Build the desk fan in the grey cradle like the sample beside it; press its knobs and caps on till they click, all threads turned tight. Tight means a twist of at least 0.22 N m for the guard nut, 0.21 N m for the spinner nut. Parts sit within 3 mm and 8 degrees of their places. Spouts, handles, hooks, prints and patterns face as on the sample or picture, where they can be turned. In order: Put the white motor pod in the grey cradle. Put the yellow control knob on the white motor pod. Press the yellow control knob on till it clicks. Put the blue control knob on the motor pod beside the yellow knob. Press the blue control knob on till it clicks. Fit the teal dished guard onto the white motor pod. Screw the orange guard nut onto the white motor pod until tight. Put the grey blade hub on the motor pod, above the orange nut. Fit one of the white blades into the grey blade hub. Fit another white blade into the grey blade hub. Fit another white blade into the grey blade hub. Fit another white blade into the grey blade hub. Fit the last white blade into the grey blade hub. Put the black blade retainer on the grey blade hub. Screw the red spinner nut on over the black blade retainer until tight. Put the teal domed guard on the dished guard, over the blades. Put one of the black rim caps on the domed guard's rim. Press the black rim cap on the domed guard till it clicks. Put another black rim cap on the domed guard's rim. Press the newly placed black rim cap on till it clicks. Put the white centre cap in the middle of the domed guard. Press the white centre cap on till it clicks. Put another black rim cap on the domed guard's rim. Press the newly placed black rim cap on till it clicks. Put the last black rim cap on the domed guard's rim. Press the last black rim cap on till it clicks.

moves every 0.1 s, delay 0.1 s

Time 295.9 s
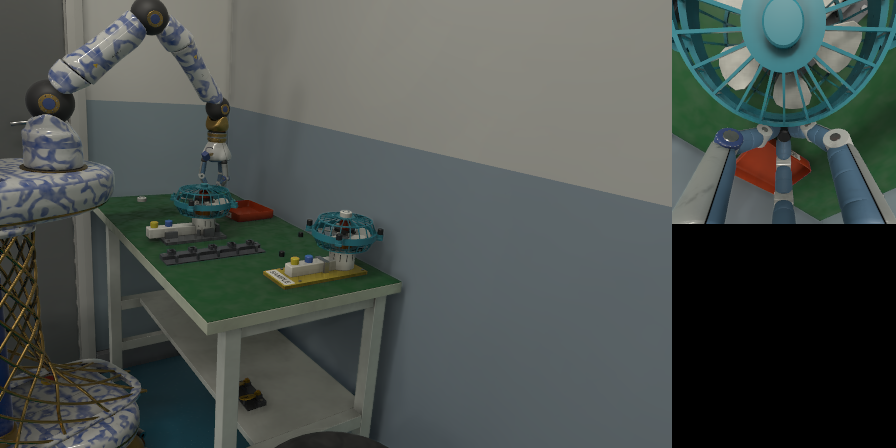C515 R411591666500600500422500563011t500486646i512507646m489506646e374470623

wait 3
Rt500505498i495496497m506497497
R500500500t500501500i499500500m501500500
Rt500499500i501500500m499500500
Rt500498500i501501500m499500500
Rt500498500i501501500m498501500
Rt500497500i502501500m498501500
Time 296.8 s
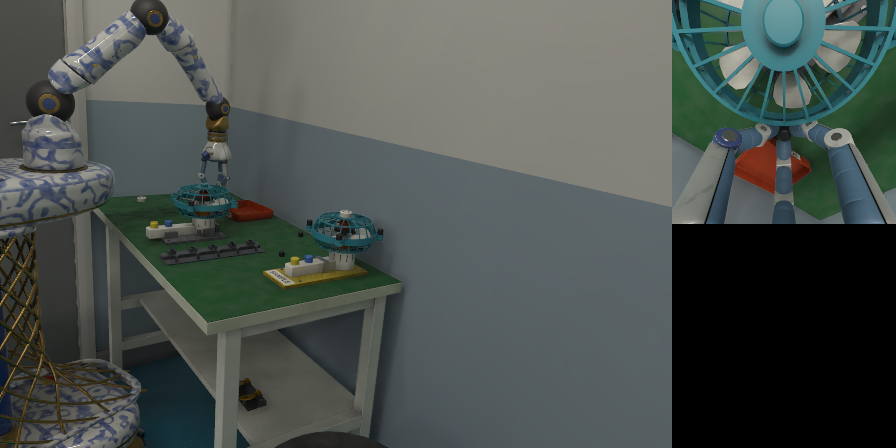C515 R411591666500600500422500563015t500484646i514508646m487507647e374470623

Ri502501500m498501500
Rm497502500
R500499500t500499500i502501500
Rt500499500
R500497500
R500492500
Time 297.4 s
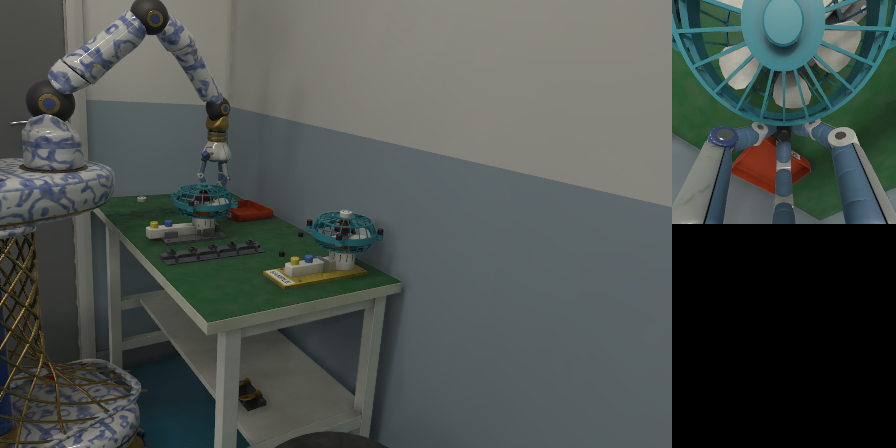C515 R411591666500600500422500563022t500481646i517510646m484509647e374469623

R500489500499500500500
R500489500496500500500
R500492500495500501500
R500496500
R500498500499500500500
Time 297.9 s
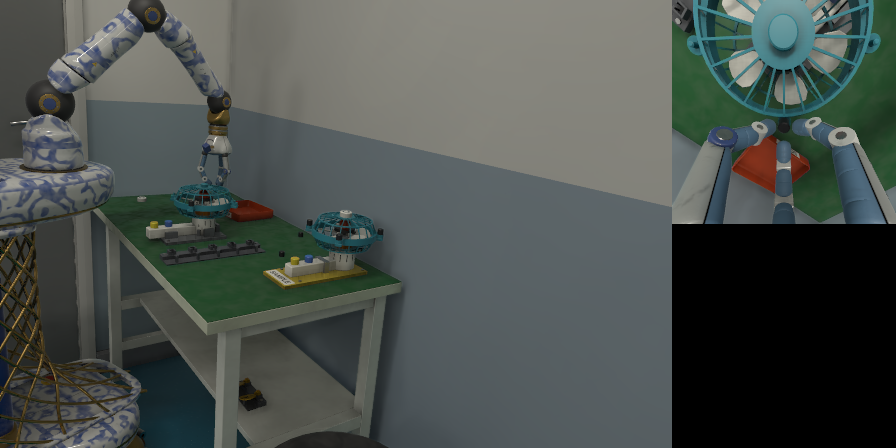C515 R411586666499600496422502563022t500481646i517510646m483509647e372468623

hold
hold
R500501501498500500500t500505500i496498500m505498500
R500502501496500500500
R500502501496500501500t500505500i496497500m505497500
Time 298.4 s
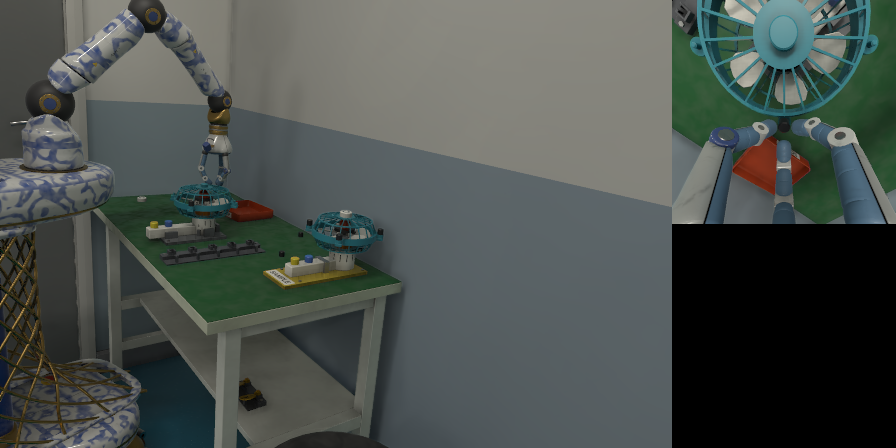C515 R411586666499600492422504563016t500485646i514509646m487508647e372469625

R500501500496500501500t500505500i496497500m505497500
R500501500496500500500t500505500i496497500m505497500
R500501501497500500500t500505500i496498500m505497500
R500502500t500505500i496498500m505497500
R500504500t500505500i496498500m505497499
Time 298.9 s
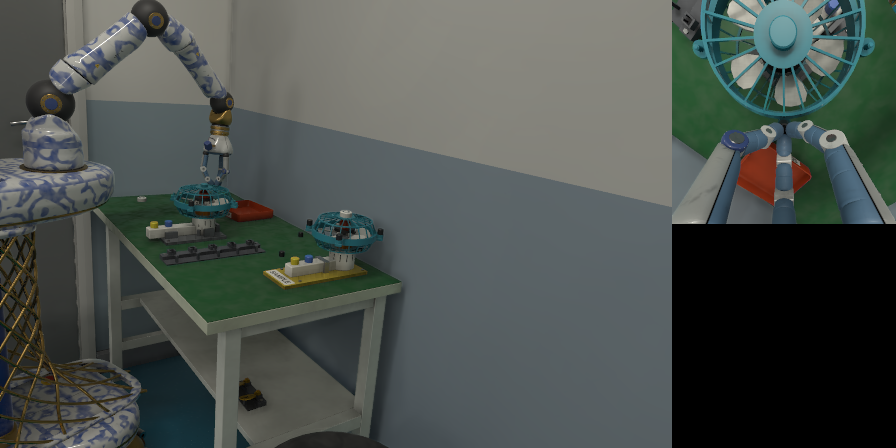C515 R411587666498599487422507562002t500492647i509505647m493504647e372471628

R500505499t500504500i496497500m501499499
R499506497t500502499i498499499m504498498
R499507496t500506496i492495494m510494494
R499509495i493495495
Ri491495495m511493494
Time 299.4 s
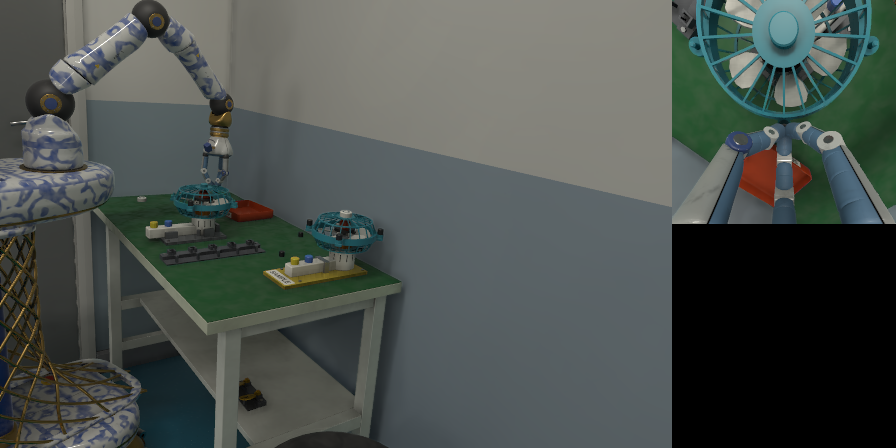C515 R411588666499599488422507562001t500493646i508505647m493505647e373471628

hold
Ri492495496m510494495
hold
R499505496t500505498i493495496
R500494498t500498499i499499498m503498497
R499482501t500485500i510505499m490505499
R492475507t500477500i519511500m481510499
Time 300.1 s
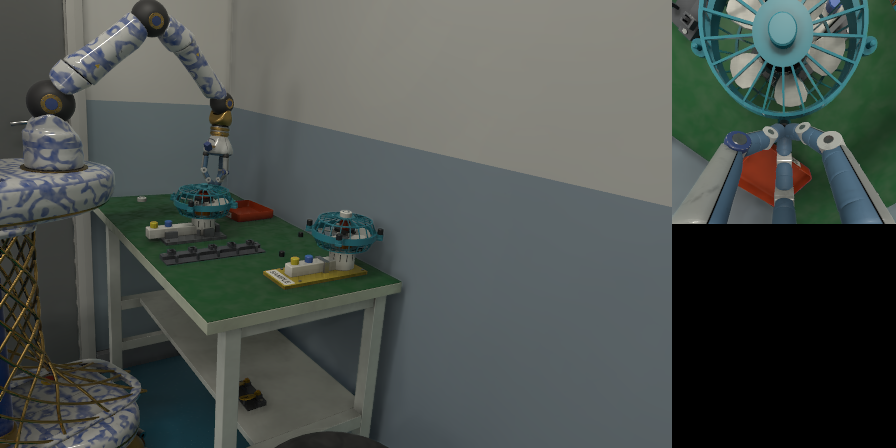C515 R411585666498599487422507562004t500489646i509505645m492505646e371470627

R482477513t500480500i518510501m481511500
R470490522501501500500t500489500m488507500
R460503529
R454512533502501500500
R452516534503502500500
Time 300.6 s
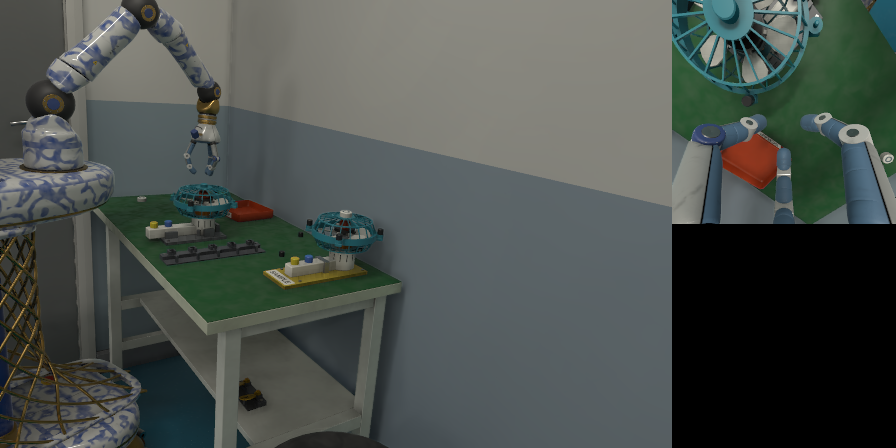C515 R394582680498599489423506563045t500469646i527515646m473515646e364466633

R452518533503502500500
R453519532502502500500
R454519533502502500500
R454521533503501500500
R454522533503501500500
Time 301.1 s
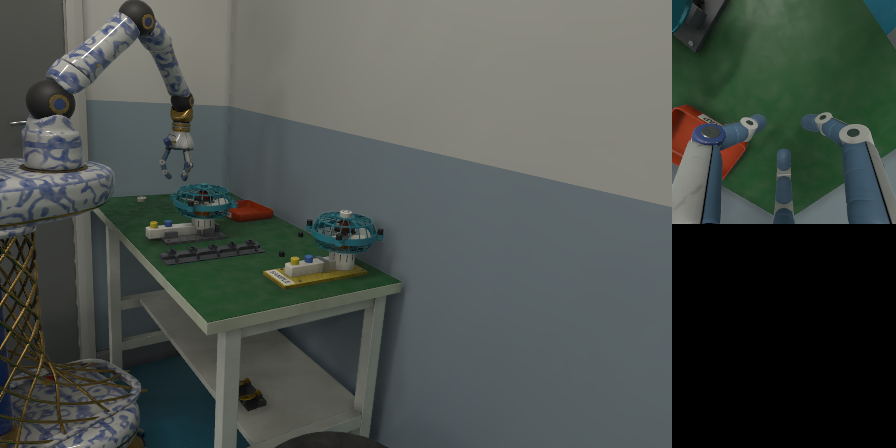C515 R369592699499600493425504566046t500469646i527515646m473515646e356472647

R454522532503502500500
R454523533503502500500
R454523532503502500500
R455522532503501500500
R456521531503501500500
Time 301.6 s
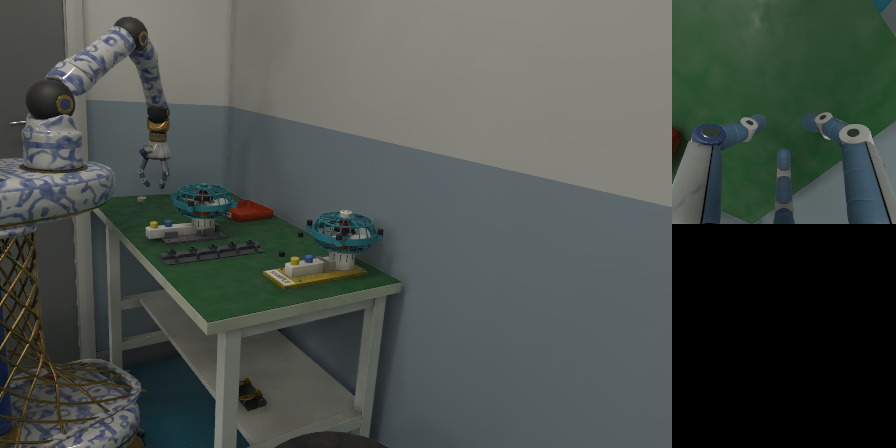C515 R343605718499600497428501569046t500469646i527515646m473515646e344483664

R463519526503501500500
R470515521502501500500
R480509514
R489505508
R496502504501500500500
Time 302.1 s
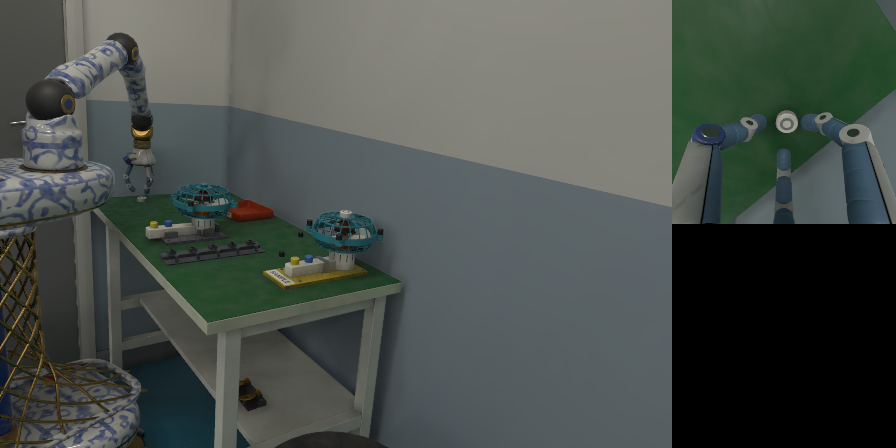C515 R329612729499600499429500570046t500469646i527515646m473515646e336492671

R499501500501500500500
hold
hold
hold
hold
R501509500
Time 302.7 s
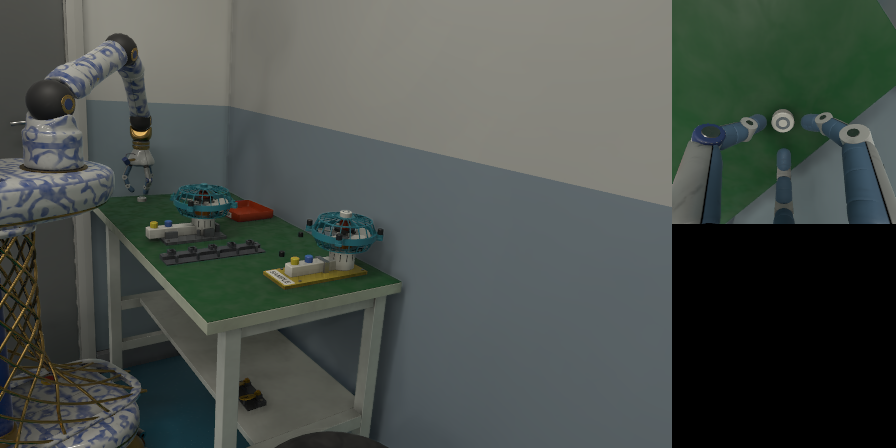C515 R329613729499600500429500570046t500469646i527515646m473515646e336492671

R502518501
R501518501501500500500
R500512500
R500506499
hold
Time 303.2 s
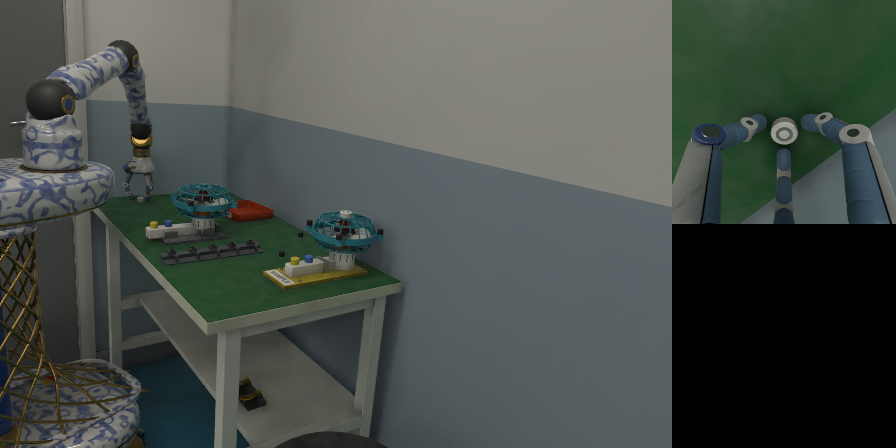C515 R329620729500600501429499570046t500469646i527515646m473515646e336497674

R500500500
hold
Rt500502500i498499500m502499500
Rt500508500i493496500m506497500
Rt500512500i490494500m509495500
Rt500512500i490494500m510495500
Rt500512500i489494500m510494500
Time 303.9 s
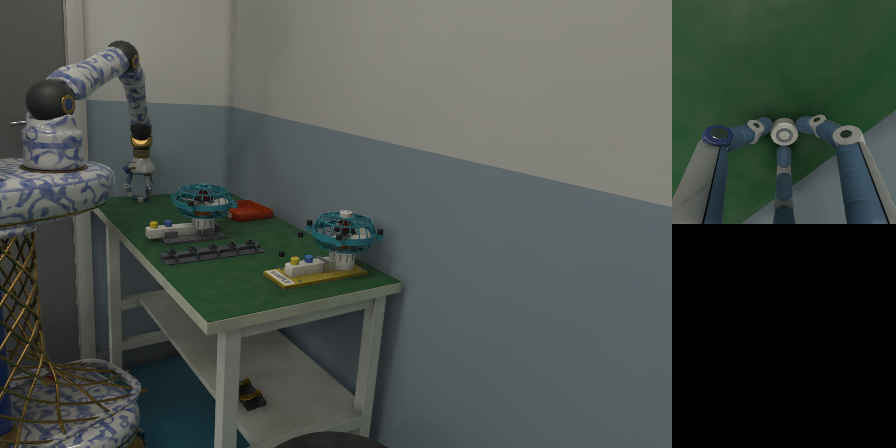C515 R329620729500600501429499570028t500479647i520511647m480512647e336497674

Rt500501499i497499498m502499499
Rt500504497i493496495m506496496
Rt500507495i488493493m511494494
Rt500508496m511494494
Ri489494495
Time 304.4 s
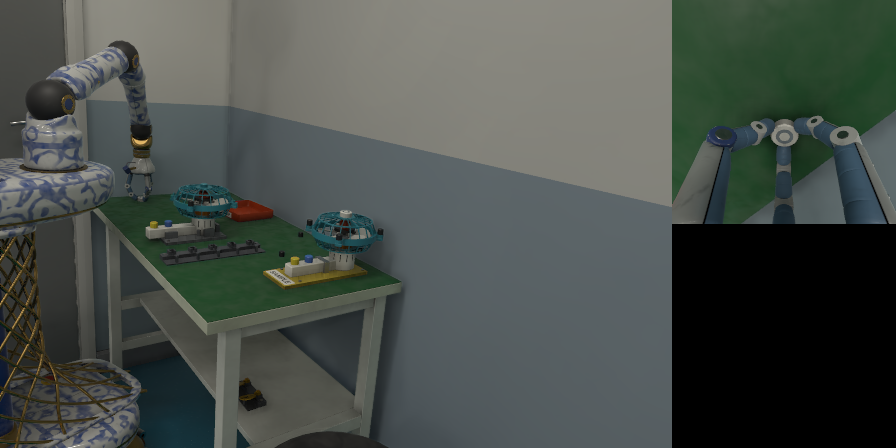C515 R329620729500600501429499570026t500480646i519510646m481511646e336497674

hold
hold
R502491498
R505482495
R515476485
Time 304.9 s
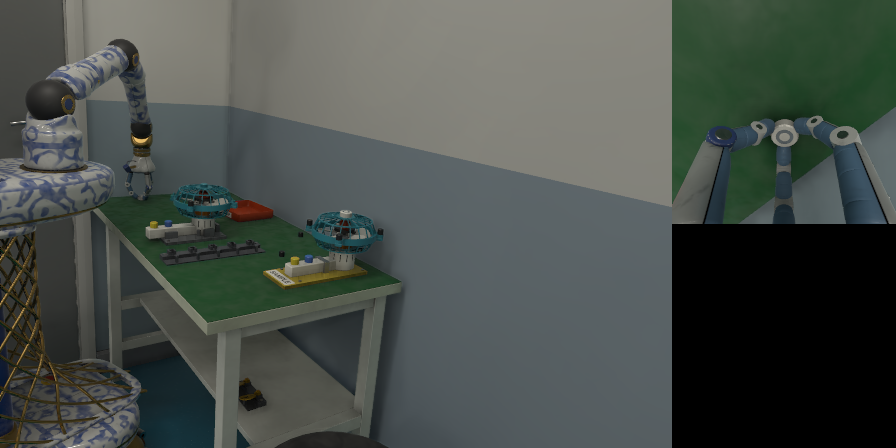C515 R330618729500600501429499570026t500480646i519510646m481511646e336496673

R525475475
R532474467499501500500
R536475462
R538476460499501500500
R538477460
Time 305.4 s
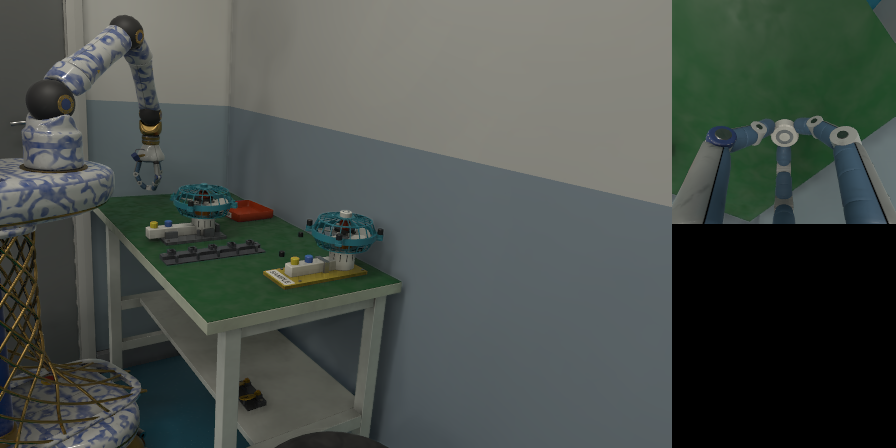C515 R345604712500600501429499571026t500480646i519510646m481511646e344480661

R538477461499501500500
R538476461
R538476461499501500500
R538477460499502500500
R537477461
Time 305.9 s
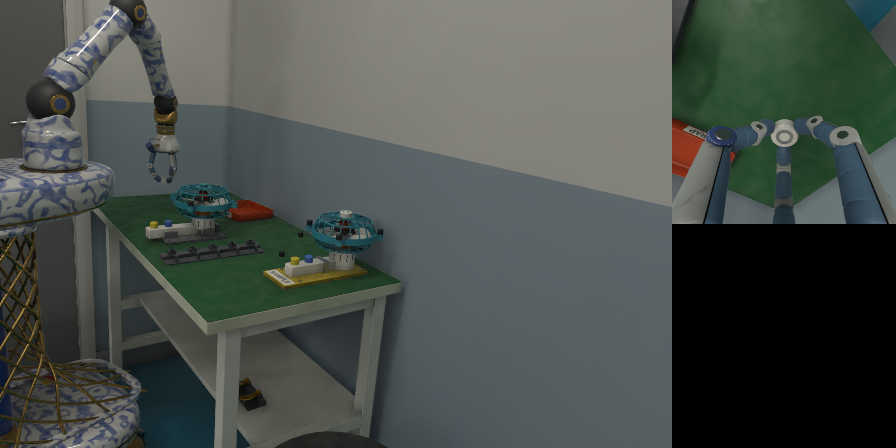C515 R365591690500600501431499572026t500480646i519510646m481511646e353465642

R538477461
R538477462499501499500
R538477462
R537480461499501500500
R538483459
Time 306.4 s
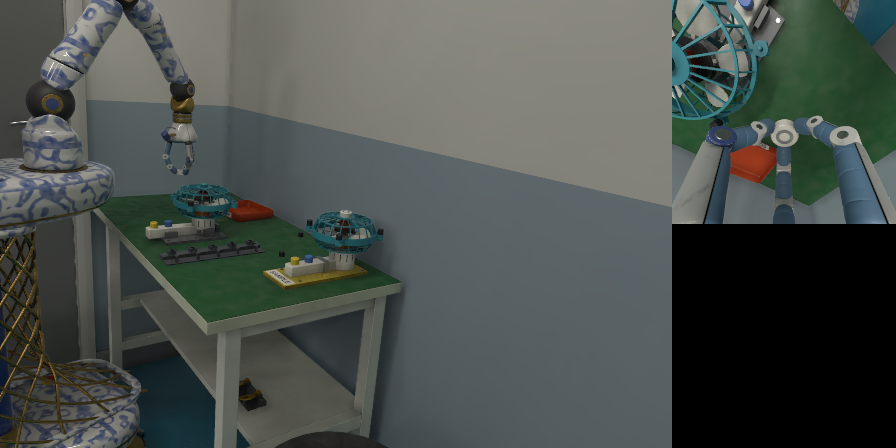C515 R387577665500600501432500574026t500480646i519510646m481511646e355455619

R539490459499501500500
R538497461
R533503467500501500500
R525506474
R517505483
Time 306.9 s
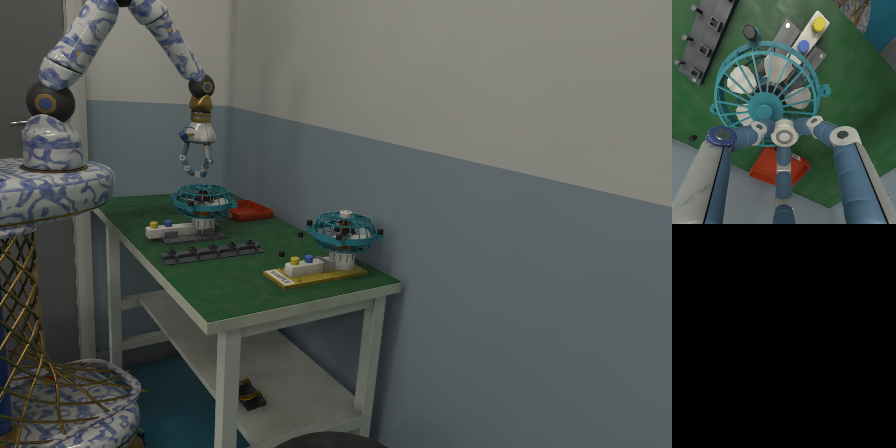C515 R406576645499600501433499575026t500480646i519510646m481511646e360456609

R510504491
R504502496
hold
hold
hold
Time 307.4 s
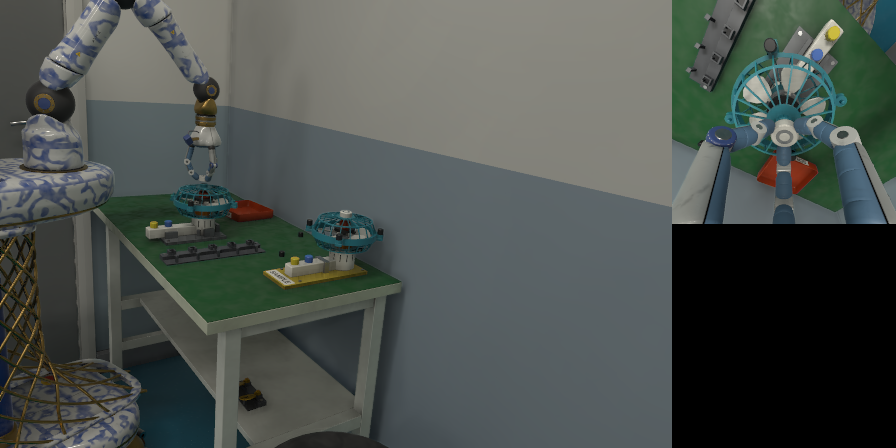C515 R408577642500600501433499575026t500480646i519510646m481511646e361456608

hold
R500501499i489495495m511496496
R501503498
R501504498499500499500
R500505499
R499505500
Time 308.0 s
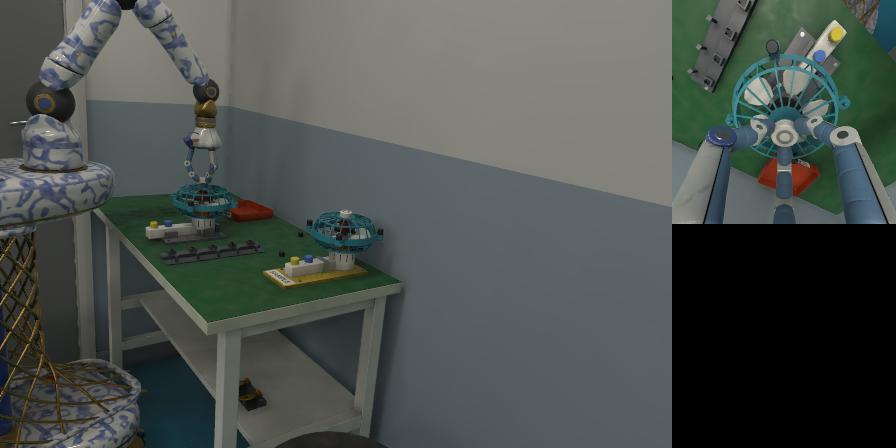C515 R408578642501600500433501575026t500480646i519511646m481512646e362457608

R500505500
R500505500
R500505501
R500505500
R500505500
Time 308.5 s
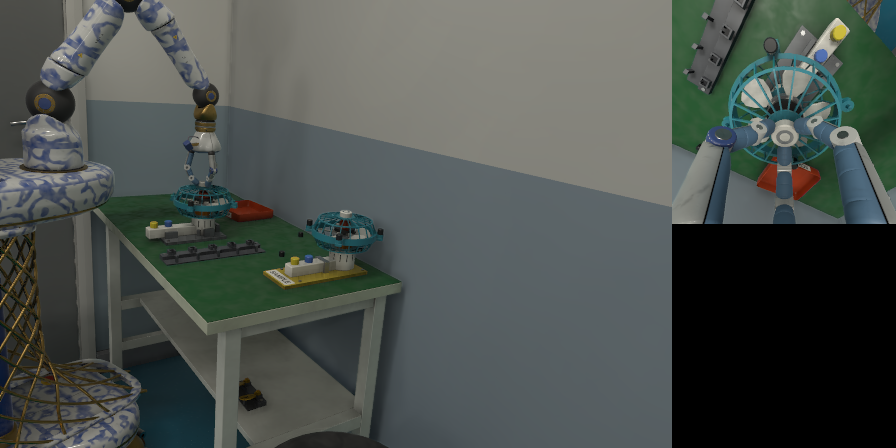C515 R408581642501600500433501575026t500480646i519511646m481512646e364458609

R500504500i488495495m510494495
R500500500
hold
hold
hold
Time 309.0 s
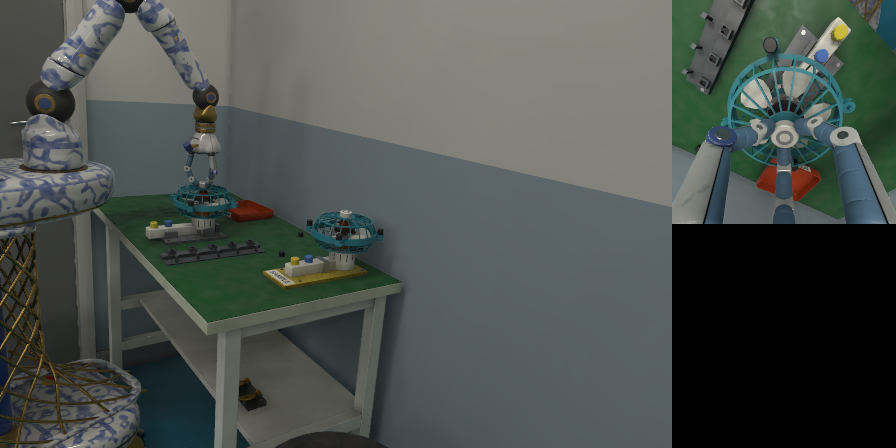C515 R408582642501600500433501575026t500480646i518511646m481511646e364458610

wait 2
Ri490494495
R500500500t500503499i495497498m505498498
Rt500499500i500500501m500500501
Ri501501500m499500500
R500500500t500499500i501501500m499501500
Rt500498499i502501499m498501499
Rt500497500i503502500m497502500
hold
Rt500497500i502501500m499501500
R500497500t500497500
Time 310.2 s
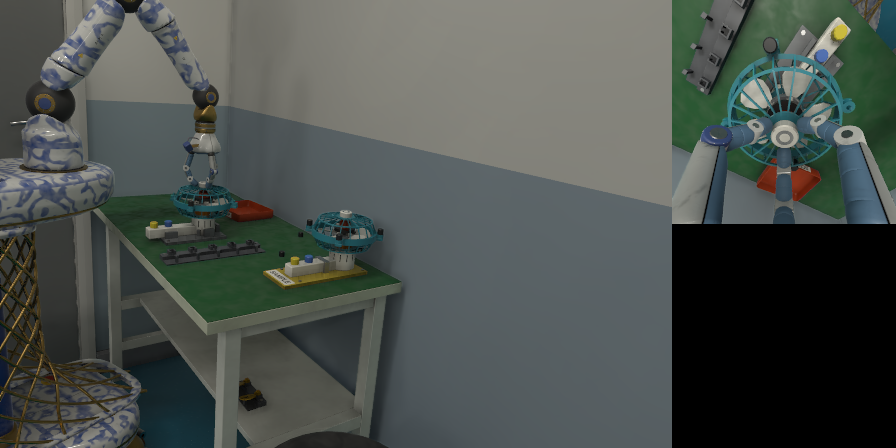C515 R408582642501600500433501575035t500476646i522513647m477513646e364458610

R500493500
R500491500501500501500
R500490500
R500492500
hold
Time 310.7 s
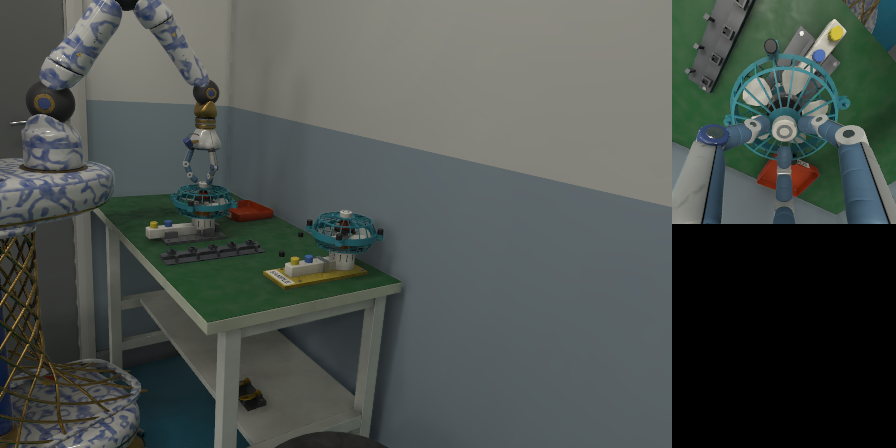C515 R408578642500600501433500575037t500473646i523514646m477514646e362457608

hold
hold
R500501500t500504500i496497500m503498500
hold
R500501500t500504500i496497500
R500501499t500504500i496498500m503498500
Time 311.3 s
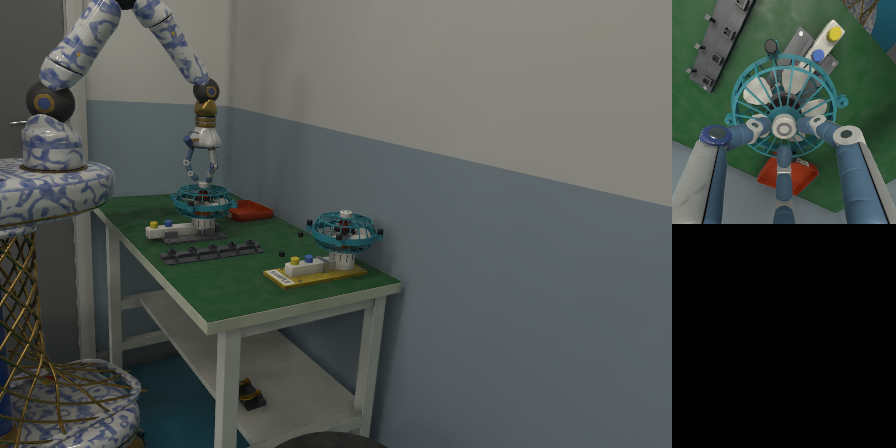C515 R408578642500600501433500575031t500477646i520511647m479512646e362457608

R500501499t500504500i496498500m503498500
R500501500t500504500i496498500m503498500
R500501500t500504500i496498500m503498500
R500501500t500504501i496498500m503498501
R500502500t500504501i496497500m503498501
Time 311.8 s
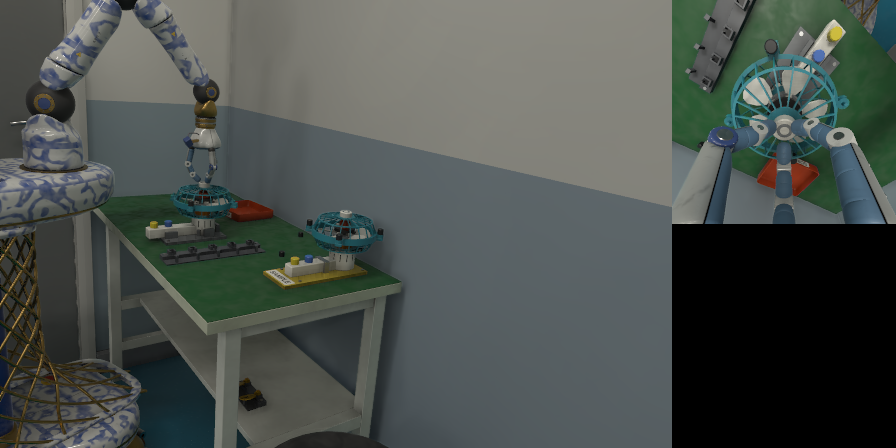C515 R408579642500600501433500575019t500483646i514508647m483510646e362457608

R500503500t500505500i500499500m504498500
R501504500t500506500i501500500m501500500
R501506500t500506500
R500508500t500506497i492495496m509495496
R500509501
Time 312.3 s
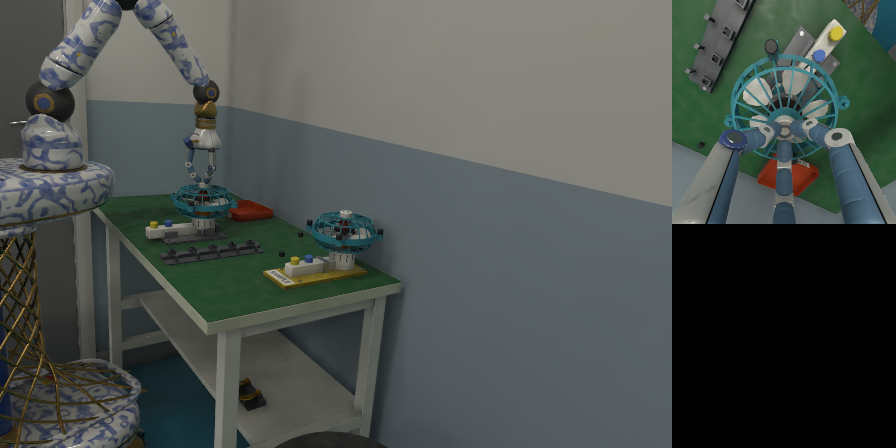C515 R408579641500600501433500575015t500489647i514509647m485510647e363457608

R500509501
hold
hold
R500498500499500500500t500504498i492496497m507495497
R500488500t500498499i498499499m503498498
R500482499t500490501i507504501m495503500
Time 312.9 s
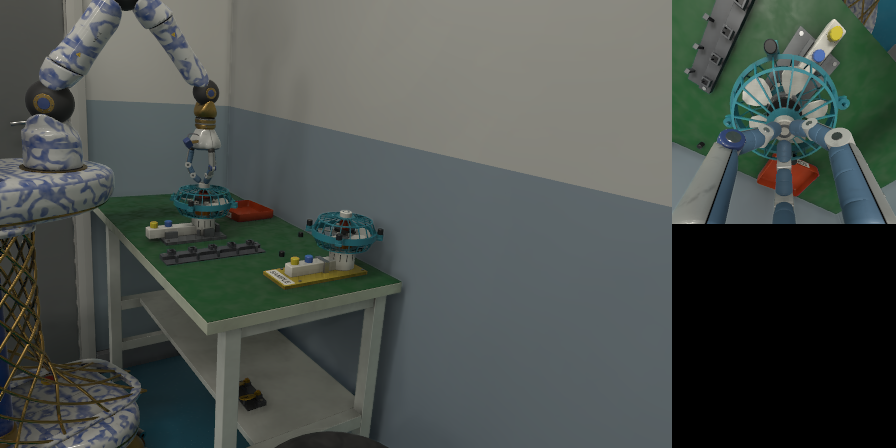C515 R408578642500600500433500575006t500490645i510505645m489506645e361456608

R500482499t500487501i511506502m491506502
R501490500
Rt500496500m496502501
Ri501501500
hold
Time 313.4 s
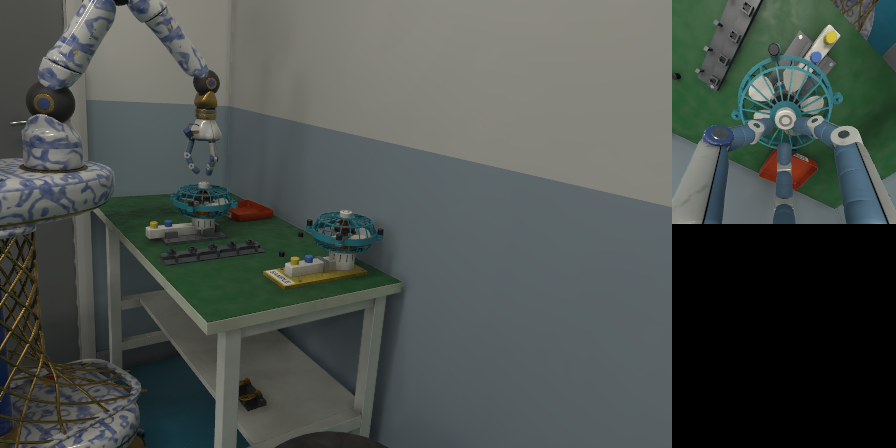C515 R408572641500600500433500575029t500477646i520511646m480511647e358455607

hold
B500494500
B501484500
R501500499 B502473500
B502464500
B502458500
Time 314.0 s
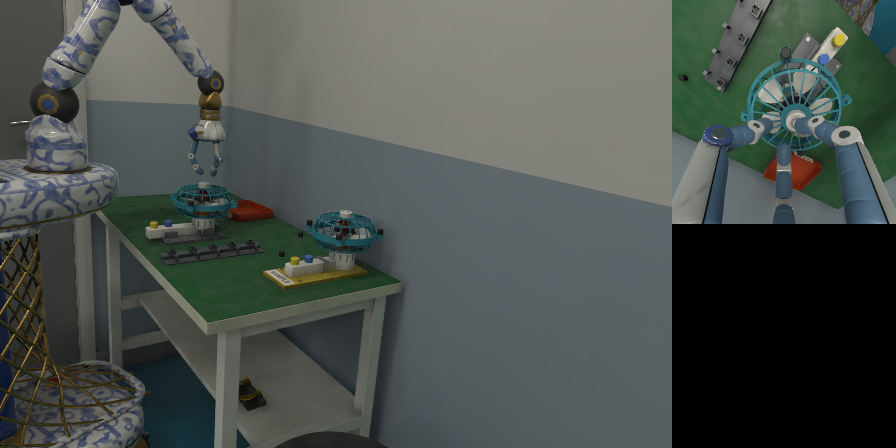C515 R414572638500600500433500575030t500477646i520511646m480511647e364455604

B503453500
B503450500
B503450500
B502452500
B502458500
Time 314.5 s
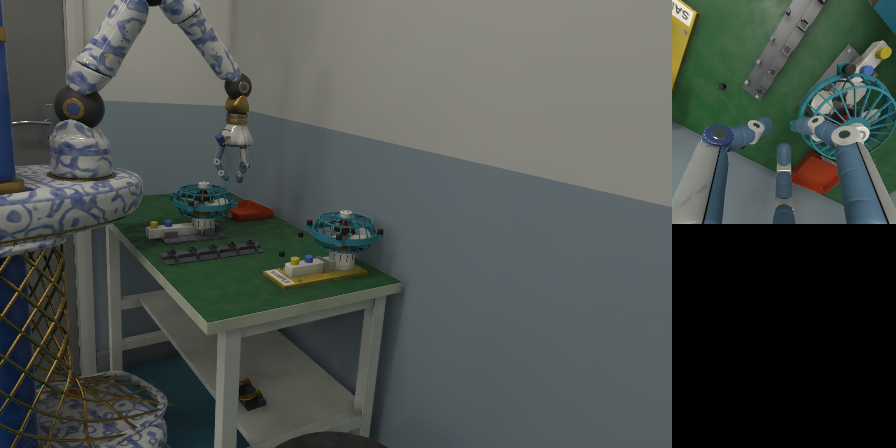C515 R438572623500600500433500575030t500477646i520511646m480511647e390455587

B502466500
B502475500
B501485500
hold
hold
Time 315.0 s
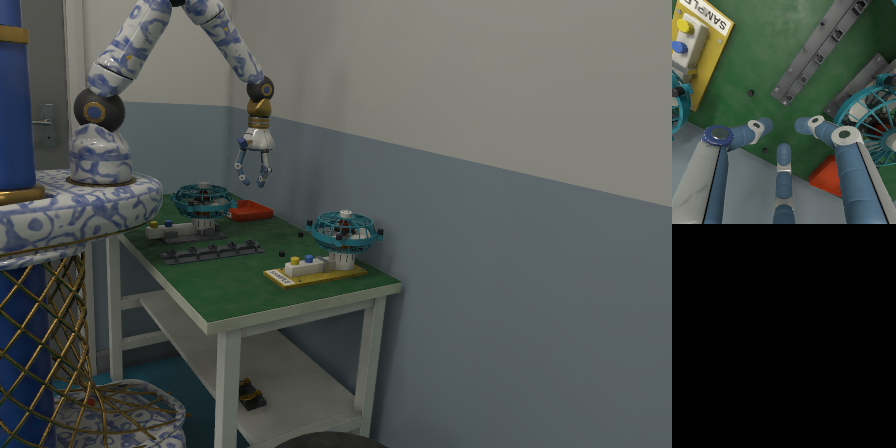C515 R451572615500600500433500575030t500477646i520511646m480511647e401455581

hold
hold
R504507499500501500500
R508515498500503500500
R515526496500505500500
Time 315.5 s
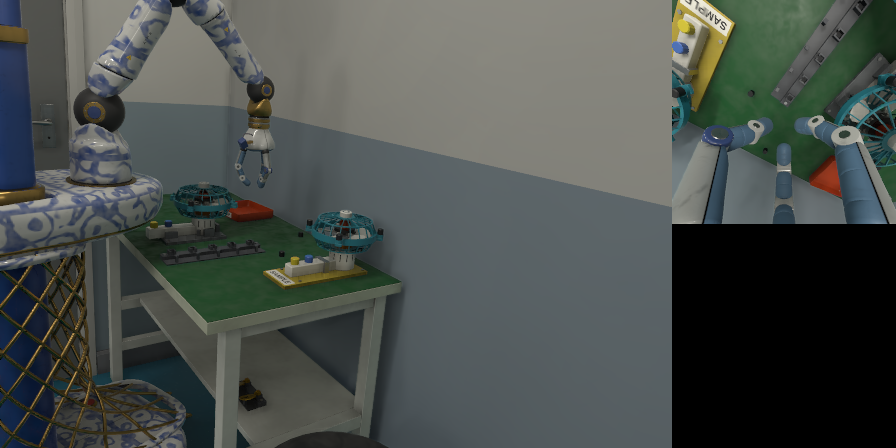C515 R451574616500600500434500575030t500477646i520511646m480511647e403456582

R520535494500507500500
R524542494500509500500
R525545494500510499500
R525546493501510499500
R525544494501509499500
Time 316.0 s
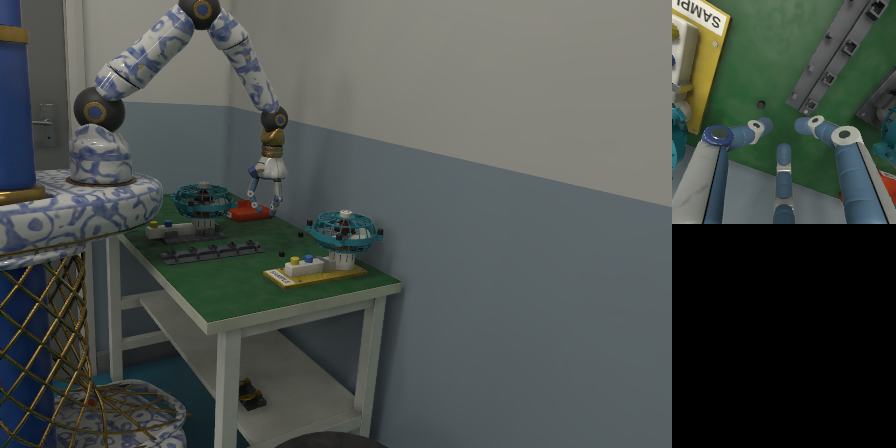C515 R462593612499600500445500584030t500477646i520511646m480511647e418468585

R521537494500508499500
R516528496500506499500
R510517498
R507510499500502499500
R503505499
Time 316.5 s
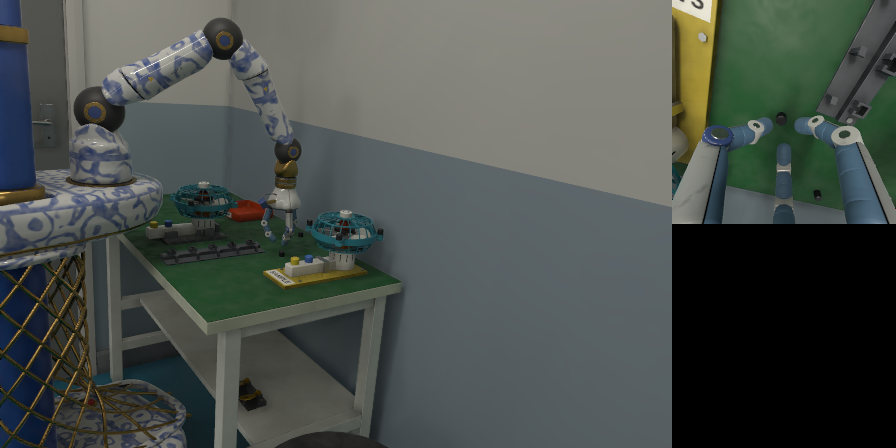C515 R472612609500600500456499590030t500477646i520511646m480511647e431483587

hold
hold
hold
hold
R499509500
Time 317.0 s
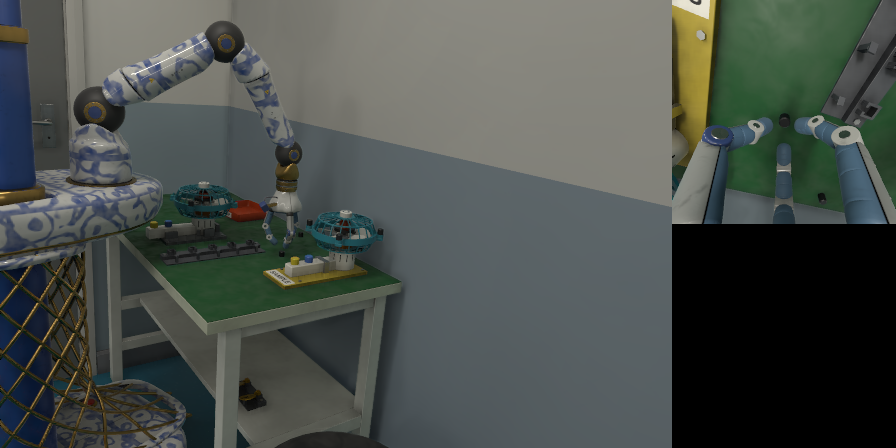C515 R472613609500600500457500590030t500477646i520511646m480511647e431483587

R499518500
R499518500
R499512500
R500506500
hold
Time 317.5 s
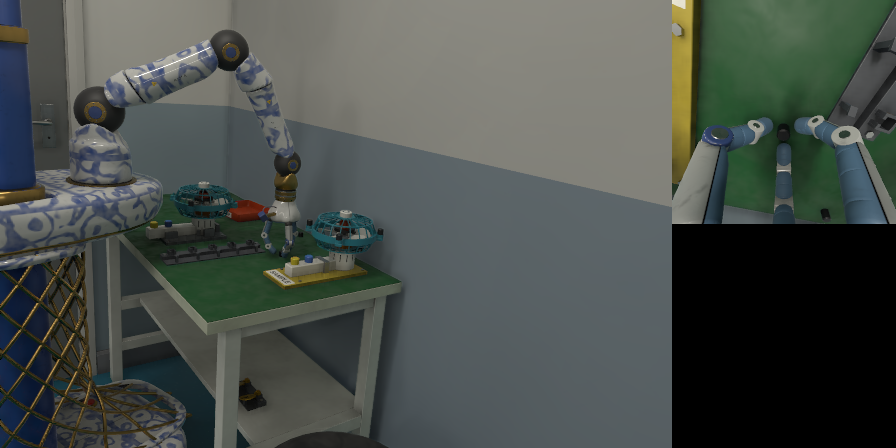C515 R472620609500600500457500590030t500477646i520511646m480511647e434488589

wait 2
Rt500504500i496498500m504498500
hold
Rt500504500i496498500m505498500
Rt500504500i496498500m505497500
Rt500504500i496498500m504497500
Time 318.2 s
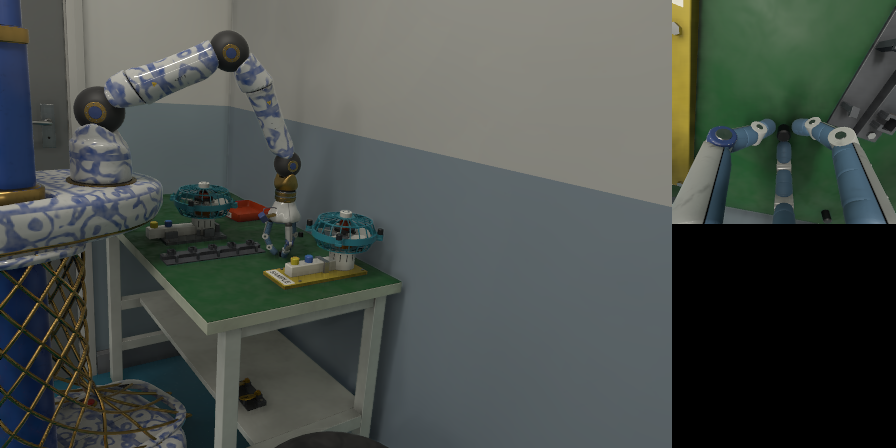C515 R472620609500600500457500590021t500481646i516509646m485509647e434488589

Rt500504500i496498500m505497500
Rt500504500i496497500m505497500
Rt500499500i499500500m501499500
Rt500503498i495497497m505497497
Rt500507497i491495495m509495494
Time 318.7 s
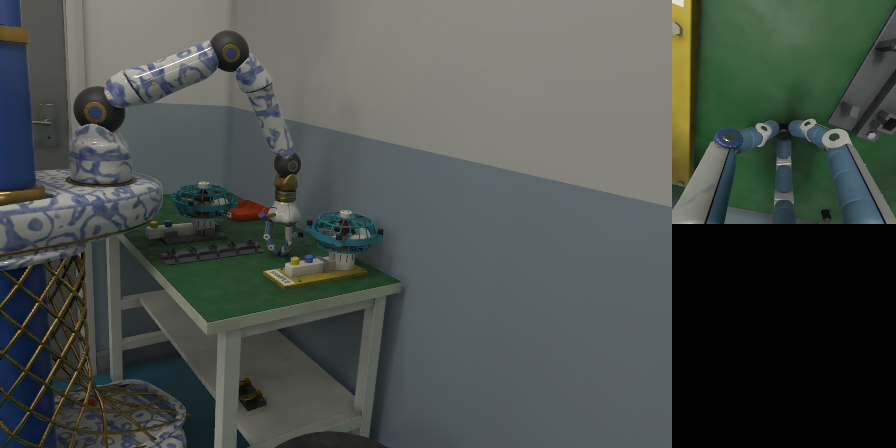C515 R472620609500600500457500590014t500484647i513507647m488507648e434488589

Rt500509496i489494494m511494493
hold
hold
hold
R500490500
